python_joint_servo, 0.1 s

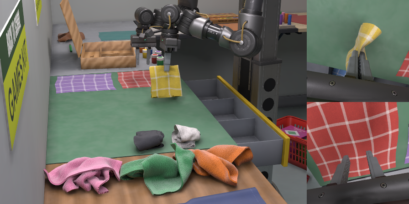R joints -5 15 -31 114 40 -103 -83, 340 -226 874, 4 -1 -100, 97 -23 4, 36. L joints 10 11 -51 114 19 -111 20, 369 97 932, 13 7 -99, -22 -97 -9, 3. Torso joints 933. Base. Camera 1101 1709 1437, -36 -87 -34, -92 39 -1
right.servo_j([-0.095, 0.263, -0.539, 1.989, 0.691, -1.790, -1.447])
right.gripper.move(0.036)
left.servo_j([0.171, 0.195, -0.894, 1.993, 0.324, -1.936, 0.352])
left.gripper.move(0.003)
torso.move(0.933)
base.move(0.000, 0.000, 0.000)

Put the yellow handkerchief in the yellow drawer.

right.servo_j([-0.095, 0.264, -0.540, 1.990, 0.691, -1.790, -1.445])
left.servo_j([0.148, 0.252, -0.918, 2.052, 0.315, -1.923, 0.392])
left.gripper.move(0.005)
